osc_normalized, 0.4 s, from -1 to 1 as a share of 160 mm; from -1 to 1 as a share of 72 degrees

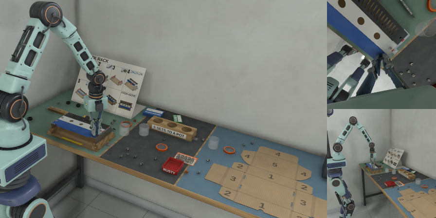R 426 -109 90, 0 0 -100, 83 -55 0, 9. Base. Camera -780 -921 962, 83 33 -45, 41 -91 9

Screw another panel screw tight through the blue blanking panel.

[0.002, -0.001, 0.006, -0.001, 0.002, -0.630, 1.00, 0.000, 0.000, 0.000]
